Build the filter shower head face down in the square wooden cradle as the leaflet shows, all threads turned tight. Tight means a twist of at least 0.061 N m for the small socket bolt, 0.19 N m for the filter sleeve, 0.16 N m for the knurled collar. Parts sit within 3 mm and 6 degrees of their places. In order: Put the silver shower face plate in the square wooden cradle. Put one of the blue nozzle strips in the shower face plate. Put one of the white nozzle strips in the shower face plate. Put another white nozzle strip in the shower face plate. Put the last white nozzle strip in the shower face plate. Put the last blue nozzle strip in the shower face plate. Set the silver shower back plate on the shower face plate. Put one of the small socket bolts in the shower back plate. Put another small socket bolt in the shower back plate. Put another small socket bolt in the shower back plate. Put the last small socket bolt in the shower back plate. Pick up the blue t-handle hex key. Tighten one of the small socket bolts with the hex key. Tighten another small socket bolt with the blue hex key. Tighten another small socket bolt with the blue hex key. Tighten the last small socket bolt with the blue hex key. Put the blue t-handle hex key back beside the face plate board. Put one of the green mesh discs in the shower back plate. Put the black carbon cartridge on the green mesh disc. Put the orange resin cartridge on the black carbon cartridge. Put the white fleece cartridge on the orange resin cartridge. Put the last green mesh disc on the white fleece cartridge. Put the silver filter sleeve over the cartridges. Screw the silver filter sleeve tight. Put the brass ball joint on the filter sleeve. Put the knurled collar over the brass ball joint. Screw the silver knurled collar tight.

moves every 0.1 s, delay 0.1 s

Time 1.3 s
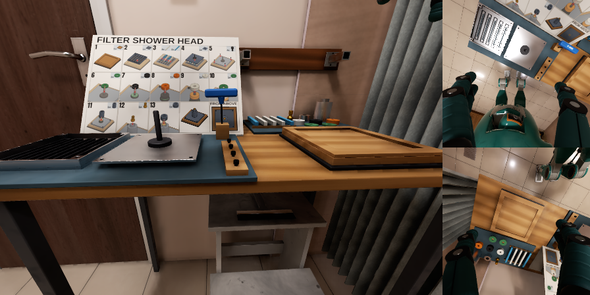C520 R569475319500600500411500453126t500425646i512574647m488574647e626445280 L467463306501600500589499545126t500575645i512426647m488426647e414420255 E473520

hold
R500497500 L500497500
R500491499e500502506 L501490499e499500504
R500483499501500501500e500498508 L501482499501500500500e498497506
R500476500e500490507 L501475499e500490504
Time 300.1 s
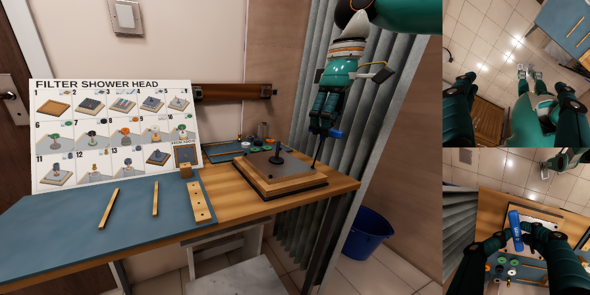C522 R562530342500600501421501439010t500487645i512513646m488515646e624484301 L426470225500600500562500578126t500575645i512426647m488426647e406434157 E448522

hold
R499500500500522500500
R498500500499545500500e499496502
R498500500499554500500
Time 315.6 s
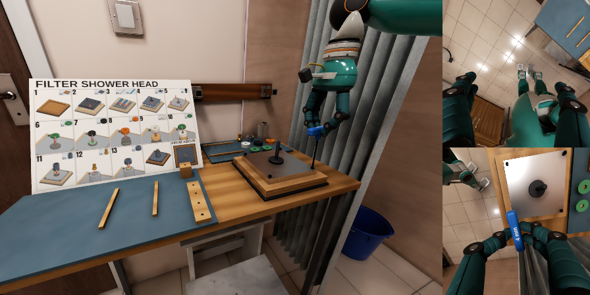C522 R561530344499600500473500596010t500486645i512512646m488516646e623484303 L426470225500600500562500578126t500575645i512426647m488426647e406434157 E448522

R500500499501483500500
R500500500500490500500
R500499500500496500500
R500496500
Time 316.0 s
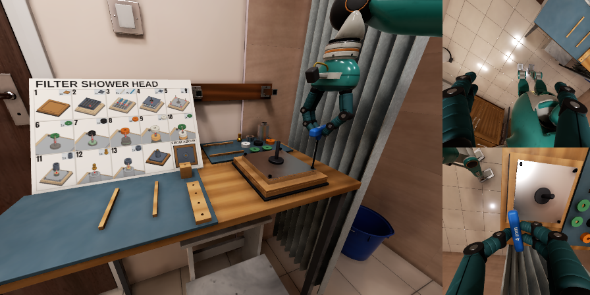C522 R561530343500600500452500588010t500486645i512513646m488515646e623484303 L426470225500600500562499578126t500575645i512426647m488426647e406434157 E448522

R500494500e499495501
R500493501 L500500500501500499500
R499493503500498500500 L500500500501499499500
R496494511500488500500 L500499499502498499500
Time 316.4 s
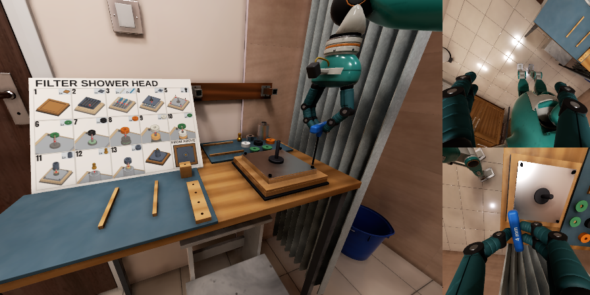C522 R561527344500600500451500587010t500486645i512513646m488515646e623482303 L426469225501600501562499578126t500575645i512426647m488426647e405434157 E448522

R493497519500477500500 L500500500502498498500
R490498528501472500500 L499501500502498498500
R487498536501471500500 L499500500502498498500
R486498541501471500500 L500500500502498499500
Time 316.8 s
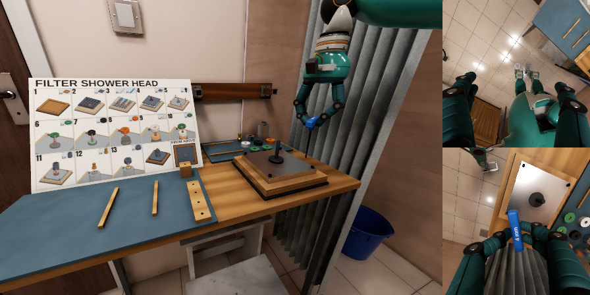C522 R558526351499600500429500570010t500486645i512513646m488515646e619479309 L426469225503600504560495580126t500575645i512426647m488426647e405434155 E448522

R485498542501471500500 L500500500502499499500
R488498537502471500500e477477521
R490499529502471500500
R494502519501470500500
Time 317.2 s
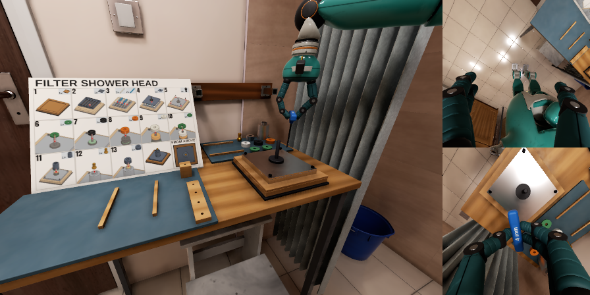C522 R552525368500600499406500534010t500486645i512513646m488515646e609471319 L426469225505600506558492581126t500575645i512426647m488426647e406435153 E448522

R497505511501472500500
R499504505501483501500
hold
hold
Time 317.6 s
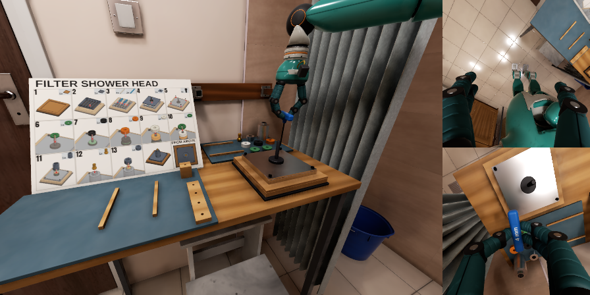C522 R550526374500600500400500498010t500486645i512513646m488515646e605467322 L426469225505600506558492581126t500575645i512426647m488426647e406435153 E448522

hold
hold
hold
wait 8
R501500500500479500500
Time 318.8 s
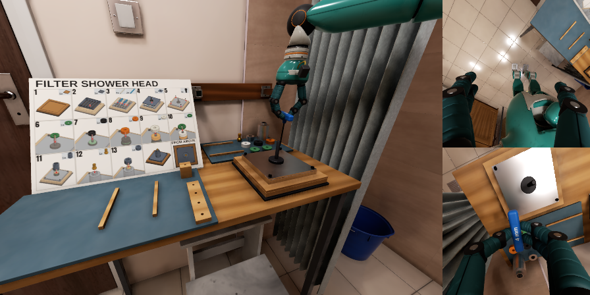C522 R550526374499600500400499498010t500486645i512513646m488515646e605468322 L426469225505600506558492581126t500575645i512426647m488426647e406435153 E448522

R503500500501459499500
R504500501501451499500e501501499
R503500501501451500500e501500499
R503500501501451500500
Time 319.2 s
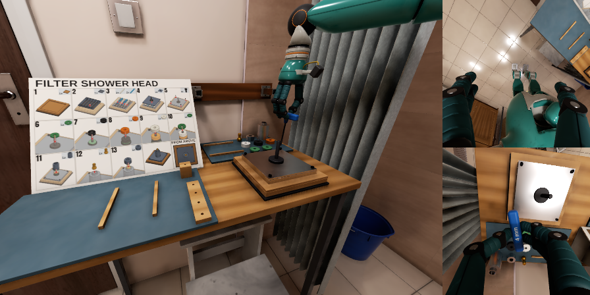C522 R552526374500600500417500444010t500486645i512513646m488515646e605468322 L426469225505600506558492581126t500575645i512426647m488426647e406435153 E448522

R503499502501451500500
R502500502501451500500
R502500502501454500500e500500500
R501502501501471500500
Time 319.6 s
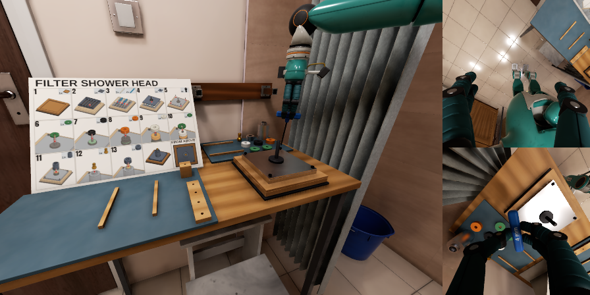C522 R553526375500600500475500403010t500486645i512513646m488515646e606470322 L426469225504600506558492581126t500575645i512426647m488426647e406435153 E448522

R500503501
R500502500500498500500
hold
hold
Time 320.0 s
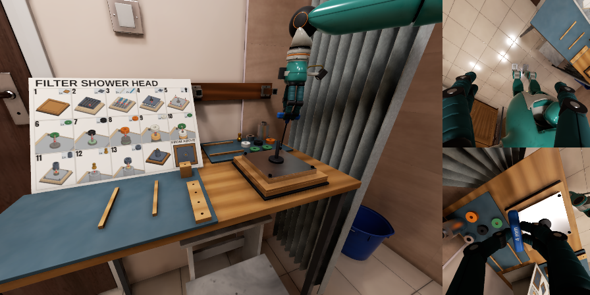C522 R553527375500600500492500400010t500486645i512513646m488515646e606469322 L426469225505600506558492581126t500575645i512426647m488426647e406435153 E448522

hold
R499500498
R499501497
R499502498
R500502499
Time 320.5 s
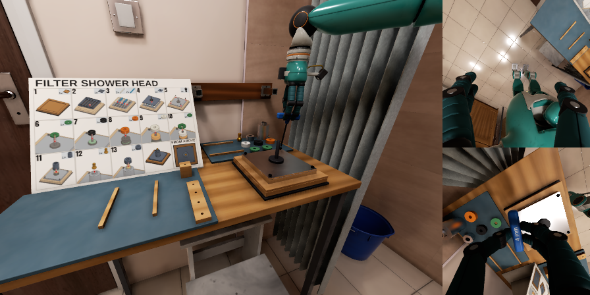C522 R552527374500600500492500400010t500486645i512513646m488515646e606470322 L426469225505600506558492581126t500575645i512426647m488426647e406435153 E448522

R500501500
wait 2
R500500500
R500501500
R500503500
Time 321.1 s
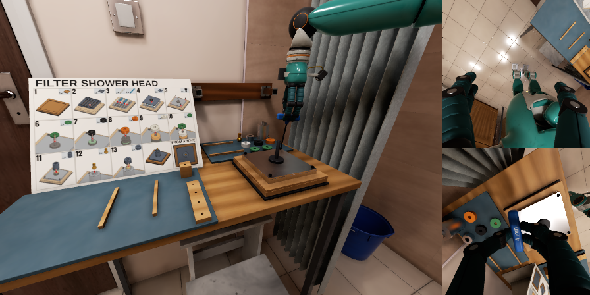C522 R552528374500600500492500400010t500486645i512513646m488515646e606470322 L426469225505600506558492581126t500575645i512426647m488426647e406435153 E448522

R500504500
hold
hold
hold
R500502499500516500500
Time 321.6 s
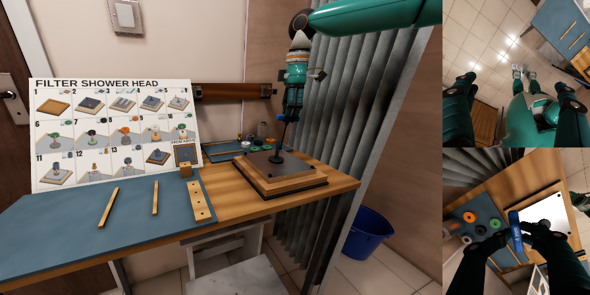C522 R552528374500600500492500400010t500486645i512513646m488515646e606470322 L426469225505600506558492581126t500575645i512426647m488426647e406435153 E448522

R499502499499532500500
R499502499499539500500
R499502499499539500500e500497500
R499501499499539500500
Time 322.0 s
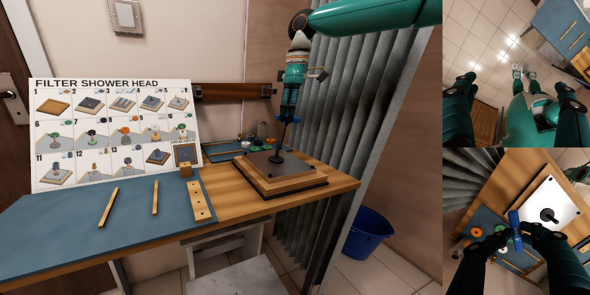C522 R552529374500600500450500413010t500486645i512513646m488515646e606470322 L426469225505600506558492581126t500575645i512426647m488426647e406435153 E448522

R499501499499539500500
R498501499499539500500
R498500500499536500500
R499500500499523500500
